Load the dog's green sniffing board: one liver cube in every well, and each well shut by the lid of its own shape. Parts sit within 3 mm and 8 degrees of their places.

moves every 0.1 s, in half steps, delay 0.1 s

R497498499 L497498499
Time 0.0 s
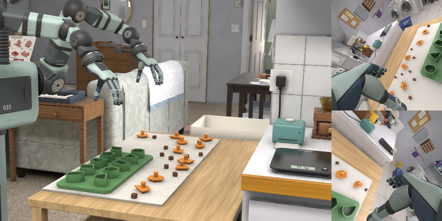C511 R458566630500600500582500443081t513490603i518589604m503590605r489590602e368506640 L484566741500600500418500557081t513510603i518411604m503410605r489410602e415499725

Lm500501500
Li498500500m500516499r500509501
R496500500 Li497500500m500537488r500536496
Li496500500m501548468r502554473
Li497500500m502537463r502545457
Li498500500m502517472r502523461
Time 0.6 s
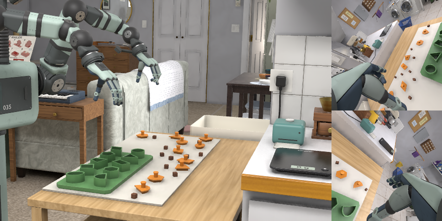C511 R458566630499600500582500443081t513490603i518589604m503590605r489590602e368506640 L484566741500600500418500557065t513510603i514411604m504454586r490456589e415499725

hold
Lm500502494r500501493
Lm500500496r500499496
Rm500499500 Lr500499497
Ri498500500m500484499r500491501
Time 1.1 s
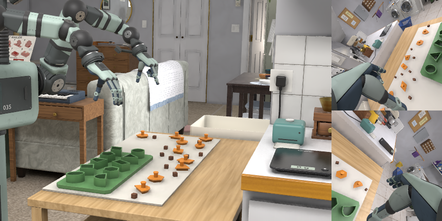C511 R458566630499600500582500443081t513490603i518589604m503590605r489590602e368506640 L484566741500600500418500557061t513511603i513411604m505464564r491467557e415499725

Ri496500500m500463488r500464495
Ri496500500m501452468r502446473
Ri497500500m502463463r502455456
Rm502483472r502478460
Rr501496477
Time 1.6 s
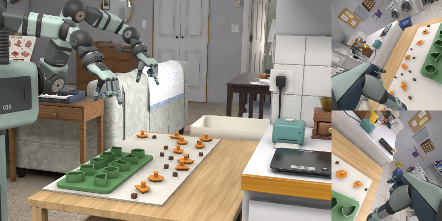C511 R458566630499600500582500443062t513490603i513589604m505538573r491534570e368506640 L484566741500600500418500557061t513511603i513411604m505463563r491466556e415499725

Rm500498494
Rm500500496r500501497
B500503501
Rr500500499 B499510503
B497520505
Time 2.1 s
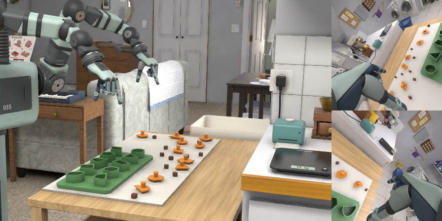C511 R458566630500600500582500443061t513489603i513589604m505537563r491534556e368506640 L485566742500600500418500557061t513511603i513411604m505463563r491466556e415499725

B495531508
B494540510
B493547513
B493552514
B492557515
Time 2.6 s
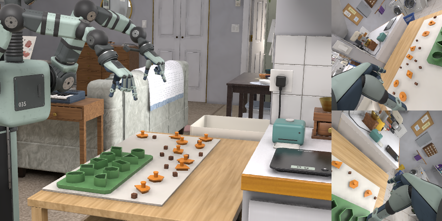C511 R470566653500600500584500447061t513489603i513589604m505537563r492534555e378506657 L492566765500600500416500554061t513511603i513411604m505463563r491466556e422499743

B491559516
B491560516
B492558515
B492555515
B493549514
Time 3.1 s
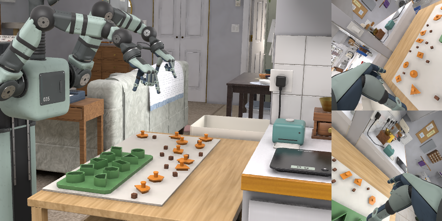C511 R487566689499600499587500451061t513489603i513589604m505537563r492534555e395506688 L503567803500600500413500549061t513511603i513411604m505463563r491466556e434499776

B494543512
B495536509
B496526507
B498516504
hold
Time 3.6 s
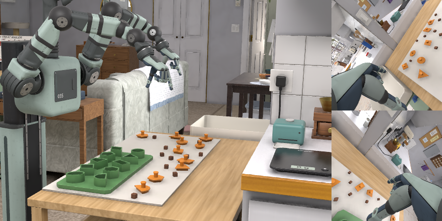C511 R497567711499600500589501455061t513489603i513589604m505537563r492534555e405506709 L508566825500600500411500545061t513511603i513411604m505463563r491466556e440499799

hold
hold
hold
hold
hold
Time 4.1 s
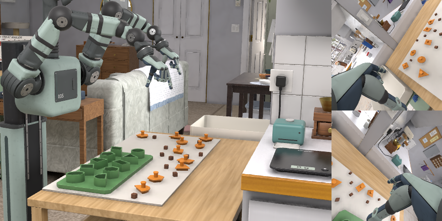C511 R496566712500600500589500455061t513489603i513589604m505537563r492534555e405505712 L507566826500600500411500545061t513511603i513411604m505463563r491466556e441498802

hold
hold
hold
hold
R508522503t500502501i500498501 L511514485500498500500t500498501i500502501
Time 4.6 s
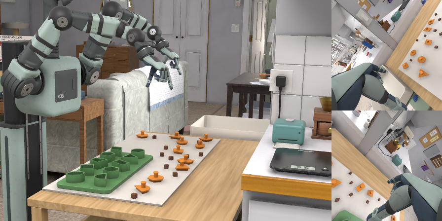C511 R496566712500600500589500455061t513489603i513589604m505537563r492534555e405505712 L508566826500600500411500545061t513511603i513411604m505463563r491466556e441498802

R514542503500502500500t500505501i500495501 L524526464500496500500t500495501i500505501
R518554501t500508501i500492501 L536534451500494500500t500492501i500508501
R519554503500502500500t500511501i500490501 L539538447500492500500t500489501i500510501
R517550504500504500500t500510500i500491499 L537540448500490500500t500490500i500510500
R515550505 L537540448499490498500i500511500
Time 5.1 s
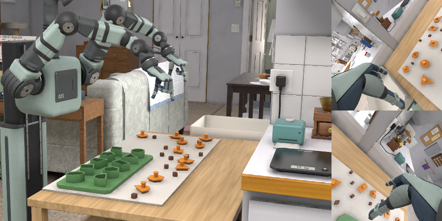C511 R501578712499600500588501453045t513499606i513576607m505537563r492534555e410510711 L516574815500600501409499541046t513501606i513421605m505463563r491466556e445502795

R512550504499502498500t500505499 L537542448499492498500t500494499i500511500
R512552504499504498500t500507500i500498499 L535546449500492500500t500493500i500511500
R512552504t500510500i500495500 L533548450500492500500t500490500i500505500
R512552504500504500500t500510500i500494500 L534548451499490498500t500490500i500504500
R512552504t500503500i500495500 L534550451499490498500t500498500i500504500m500500499r500500499
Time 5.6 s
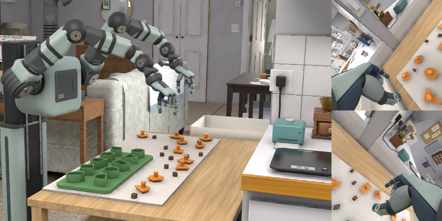C511 R505591712500600500587500451031t513510605i513570605m505537563r492534555e417516712 L525586800500600501406499533028t513490605i513435605m505463563r491466556e450509784

R510552503500502500500t500502500i500495500 L533552454500492500500i500501500
R510552503500504500500t500502500i500496500 L529554456500492500500t499500500i500501500e520530479
R510552503t500501500i500498500 L528556458499490498500t500499500i500501500e519522492
R508552503497504499500t500506499i500494499m500500498r500500499 L528558463497490499500t500493499i500506499r500500499e523522497
R506552504t499502500i499499500m500500499r500500501 L526562463500492500500t500497500i499500500m500500501r500500501e527534491
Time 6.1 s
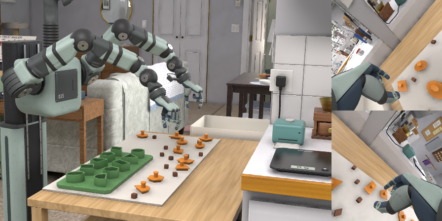C511 R508605712500600500585501448024t513514605i513564605m505537563r492534555e424525713 L534600788500600500403500525024t513487605i513438605m505463562r491466555e454516778

R506552504500502500500t500504500i500497500r500501500 L523566467500492500500r500500501
R503554503500504500500t500499500i500502500m500500501r500500501 L521568472499490498500
R503554503i500501500 L517572478499490498500
R501552502500502500500 L511572485500492500500
R501548502500502500500 L506562493500494500500
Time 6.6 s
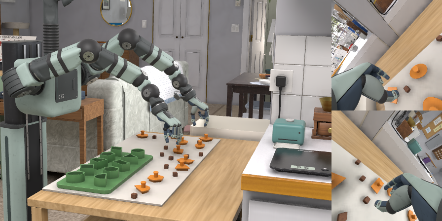C511 R510620712500600500584500446021t513516604i513562605m505537562r492534556e429534714 L540618779500600500401500517021t513484605i512438605m505463563r491466556e461526775

R499544503500502500500 L502548499499494498500
R497526503 L498526501
L496510502
hold
hold
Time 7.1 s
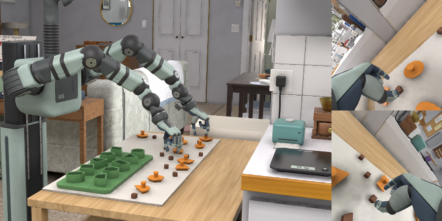C511 R510627712500600500583500445021t513516604i513563605m505537562r492534556e431540714 L541627778500600500401500514021t513484605i512438605m505463563r491466556e464532773

hold
hold
R498500505 L500500504
L499500507
hold
R497500503
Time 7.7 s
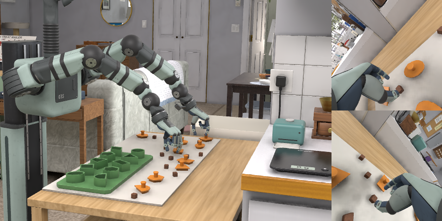C511 R510627713500600500583500445021t513516604i513563605m505537562r492534556e431540715 L541627779500600500401500514021t513484605i512438605m505463563r491466556e464532774

hold
hold
R493508505500502500500t500503500i500497500 L495510504501500502500t500496500i500504500
R490516506t500505500i500496500e507522486 L490518506t500494500i500505500
R491522506i500496500e510530481 L491524506501500502500i500506500
R496524502t500504500i500496500e508532484 L497526503t500495500i500506500
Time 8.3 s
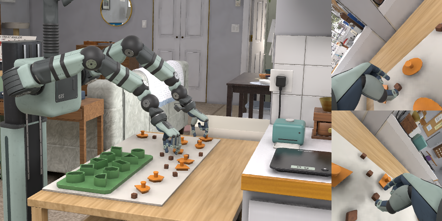C511 R509629713500600500583500444017t513519604i513560605m505537562r492534556e432541714 L540629779499600500401499514016t513481605i512441605m505463563r491466556e464533774

R499526503t500504500i500496500e510534492 L499526503t500495500i500506500
R497522503i500496500 L497524503t500495500i501506500
R497512503t500504500i500496500 L497514503t500495500i501506500
R497504503t500504500i500496500 Lt500495500i501506500
Ri500496500 L499502503t499499500
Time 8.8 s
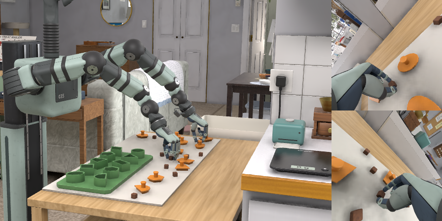C511 R509634713499600500583500444009t513524604i513555605m505537562r492534556e433545713 L539634779499600500401499514006t513475605i513449606m505463563r491466556e466536773

Rt500504500i500496500 Lt500495498i500505498m500500499r500500499
Rt499504500i500495500 Lt501491497i501509497m500500497r500500498
R498498501t500501500i500499500 L497498503t502487496i502511496r500500497
R496484500t500505498i501495498m500500499r500500499 L496484502t501488496m500500497
R492466497500502500500t501509497i502491497m500500497r500500497 L490466496500502500500t501487497i502512496m500500497r500500498
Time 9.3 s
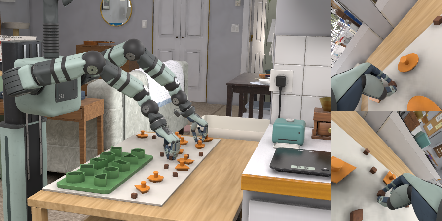C511 R509634713499600500583500444006t513526605i513552606m505537562r492534556e433545713 L539634779499600500401499514004t513473604i513451606m505463560r491466554e466536773

R478452479500508500500t501511496i502489496 L469452478500510500500t501488497r500500498e475460497
R464448459500514500500m500500497 L447446455498520501500m500500497r500500498e464440508
R452454446500522500500m500500497r500500498 L425450433498532501500e460430518
R449466443500528500500t501510497r500500498 L410460422500542500500m500500497r500500498e462434528
R447472439500530500500m500500497r500500498 L403468416500546500500e465444525
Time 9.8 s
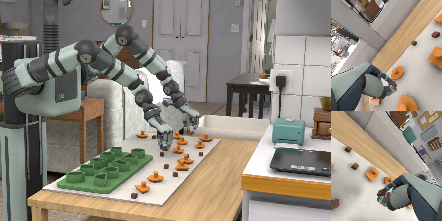C511 R501622703500600500575500434003t513528604i514550605m505537558r492534552e428535707 L527622767499600500405499531003t513473605i513451606m505463556r491466551e458522775

R446478438498530501500e480478467 L402474413498546501500e464460513
R448482435498530501500m500500498r500500498e481482469 L404480412498546501500m500500498r500499498e470472506
R446486436500532500500m500500498r500500498 L402484413500546500500e475482502
R446488436501532502500 L402486413500544500500e480488499
R443490435499532503500m500500498r500501498 L399490412498546501500e488494498
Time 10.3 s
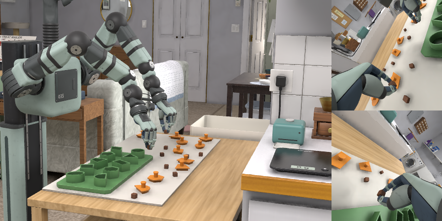C511 R487617685500600500553500415003t513528604i514550605m506537555r492534550e422527698 L501616743499600501427499568003t513473605i513451606m506463554r491465548e448510781

R443494435498530501500 L402494413498546501500m500499499r500499499e494502491
R446496436500530500500 L402496413498544501500e501508487
R446498436500532500500 L401498411500544500500e500514474
R443500435500532500500m500501499r500501499 L402502413500546500500e508522471
R446504436500530500500 L402508413498546501500e520532470
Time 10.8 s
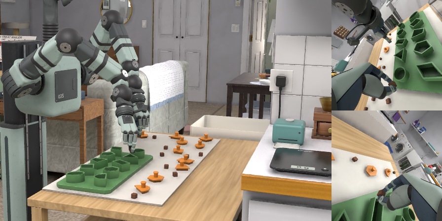C511 R473615667500600500527500404003t513528604i514550605m506537553r492535548e416524689 L475614718500600501461499592004t513473605i513451606m506462553r491464547e444508780

R446508436498530501500 L402512415498546501500e521540461
R447516439498530501500 L412520422498544501500e528550456
R451526442499530503500 L423528432500544500500e539562458
R465538462501526502500 L450536456500536500500e539564463
R482546483500518500500 L476542479498526501500e534560471
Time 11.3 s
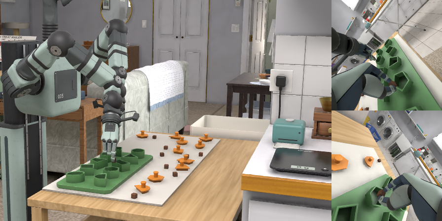C511 R459620650499600500499500400004t513528604i514550605m506538553r492536547e411526680 L451619697499600501501499600004t513473605i513451606m506462553r491464547e449517773

R493538499 L490538496e528550480
R497526503498502501500 L497526503498504501500e523538486
R500512504 L500512504e513524488
Le504516490
hold
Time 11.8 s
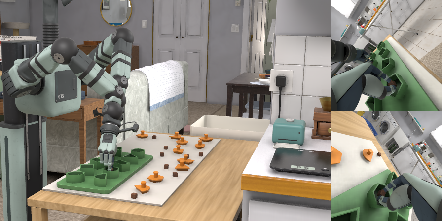C511 R458627648499600500494499400004t513528604i514550605m506538553r492536547e414532678 L450627695499600500510500600004t513473605i513451606m506462553r491464547e456525770

hold
hold
Rt502510497r500501500
hold
R498498505
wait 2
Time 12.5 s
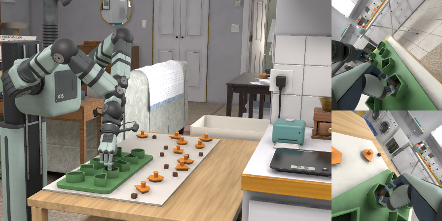C511 R458627648499600500494500400004t514528604i514550605m506538553r492536547e414532678 L450627695499600500510500600004t513473605i513451606m506462553r491464547e455525770

hold
R496500506496498491500t501505499i501495499 L495504504498498490500t501494498i501506498
R495498509494498485500t499500500i500499500 L491506504497498482500t500499500i500501500e488506481
R495498509495498489500t500499500i500501500 L491502504497500486500t500501500i500499500
hold
R500500504t500499500i500501500 Lt500501500i500499500
